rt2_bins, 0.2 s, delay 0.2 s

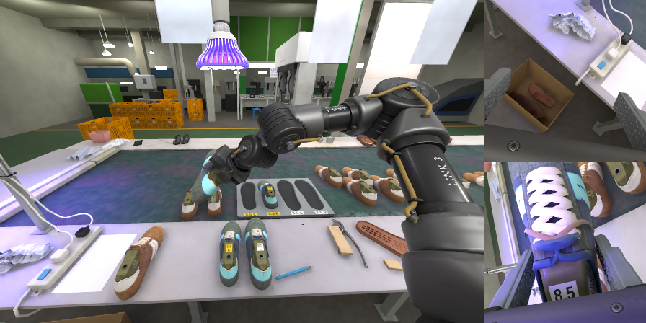R 599 -144 307, 74 33 -58, -31 -60 -74, 61. L 429 511 273, 77 11 -62, 18 -98 6, 110. Base. Head -24 26. Camera 135 -38 578, 82 -36 -44, -41 -91 0

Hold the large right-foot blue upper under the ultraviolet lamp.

0 123 123 155 153 114 123 133 128 128 128 128 128 128 0 128 128 128 128 128
